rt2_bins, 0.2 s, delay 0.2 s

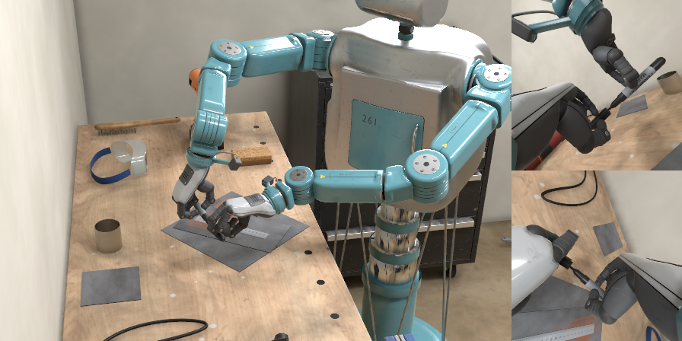R 588 -236 995, -44 1 -90, 81 -43 -40, 1, tips 19 34 106, 19 56 108, 6 45 63. L 630 -157 979, 49 -39 -78, -78 20 -59, 6, tips 21 -31 108, 18 -60 108, 6 -45 63. Camera 1736 732 1908, -72 -51 -47, -57 82 0

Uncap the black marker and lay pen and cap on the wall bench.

0 125 114 126 126 122 125 255 128 128 128 128 128 128 128 128 128 130 137 123 135 134 128 255 128 128 128 128 128 128 128 128 128
